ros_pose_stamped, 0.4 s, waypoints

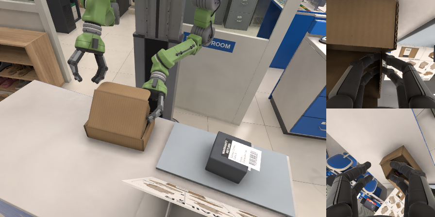R 445 -117 180, 54 0 -84, -62 67 -40, 42, tips 18 -29 146, 18 29 146, -18 29 146, -18 -29 146. L 492 116 94, 92 1 -40, -3 100 -5, 0, tips 18 7 146, 18 -5 147, -18 -6 146, -18 6 146. Base. Camera 933 253 573, -72 -13 -68, -24 97 6
right_pose: {position: {x: 0.4449, y: -0.1173, z: 0.1797}, orientation: {x: -0.390, y: 0.877, z: -0.116, w: 0.256}}
right_gripper: {position: 0.0421}
right_thumb: {thumb_x: 0.0185, thumb_y: -0.0290, thumb_z: 0.1463}
right_index: {index_x: 0.0184, index_y: 0.0290, index_z: 0.1463}
right_middle: {middle_x: -0.0184, middle_y: 0.0289, middle_z: 0.1463}
right_ring: {ring_x: -0.0184, ring_y: -0.0287, ring_z: 0.1465}
left_pose: {position: {x: 0.4916, y: 0.1164, z: 0.0942}, orientation: {x: -0.026, y: 0.835, z: -0.010, w: 0.550}}
left_gripper: {position: 0.0000}
left_thumb: {thumb_x: 0.0183, thumb_y: 0.0072, thumb_z: 0.1462}
left_index: {index_x: 0.0184, index_y: -0.0052, index_z: 0.1467}
left_middle: {middle_x: -0.0184, middle_y: -0.0063, middle_z: 0.1459}
left_ring: {ring_x: -0.0184, ring_y: 0.0064, ring_z: 0.1459}
base: {forward: 0.0000, left: 0.0000, turn_left: 0.000}

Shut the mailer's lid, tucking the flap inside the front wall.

right_pose: {position: {x: 0.4556, y: -0.0664, z: 0.2047}, orientation: {x: -0.555, y: 0.817, z: -0.084, w: 0.133}}
right_gripper: {position: 0.0423}
right_thumb: {thumb_x: 0.0184, thumb_y: -0.0297, thumb_z: 0.1462}
right_index: {index_x: 0.0184, index_y: 0.0291, index_z: 0.1462}
right_middle: {middle_x: -0.0184, middle_y: 0.0289, middle_z: 0.1462}
right_ring: {ring_x: -0.0184, ring_y: -0.0287, ring_z: 0.1464}
left_pose: {position: {x: 0.4917, y: 0.1166, z: 0.0943}, orientation: {x: -0.027, y: 0.833, z: -0.011, w: 0.552}}
left_thumb: {thumb_x: 0.0190, thumb_y: -0.0157, thumb_z: 0.1332}
left_index: {index_x: 0.0184, index_y: 0.0248, index_z: 0.1286}
left_middle: {middle_x: -0.0184, middle_y: 0.0219, middle_z: 0.1286}
left_ring: {ring_x: -0.0184, ring_y: -0.0234, ring_z: 0.1260}
base: {forward: 0.0000, left: -0.0001, turn_left: 0.000}
